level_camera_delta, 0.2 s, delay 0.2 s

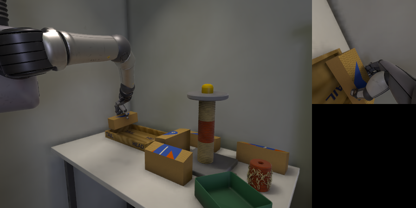R -181 247 1026, 21 95 24, -76 0 65, 49, tips 13 9 104, 17 71 106, 3 70 105, -11 71 102. Base. Camera 1090, 0 17 98, 100 1 0

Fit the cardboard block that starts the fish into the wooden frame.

R500501503501501499485t499516498i500493500m501493499r500498500
